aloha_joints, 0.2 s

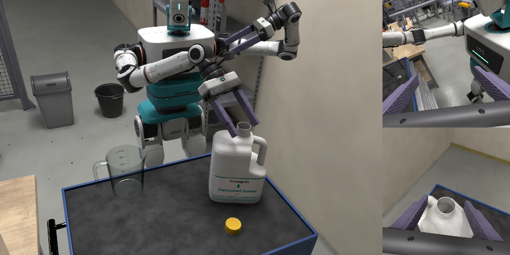R joints 96 12 -59 58 -125 73 23, 747 -54 264, 75 25 -62, 32 -95 0, 83. L joints 94 52 -47 97 -34 91 -42, 335 113 345, -25 -82 -51, -94 34 -9, 128. Torso joints 372. Camera 1402 -528 791, -75 35 -56, 39 92 4
[1.639, 0.902, -0.824, 1.697, -0.590, 1.596, -0.730, 1.00, 1.668, 0.206, -1.023, 1.020, -2.176, 1.267, 0.405, 0.65, 0.372]

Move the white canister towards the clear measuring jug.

[1.639, 0.902, -0.824, 1.697, -0.590, 1.596, -0.730, 1.00, 1.667, 0.209, -1.022, 1.023, -2.175, 1.268, 0.404, 0.34, 0.372]
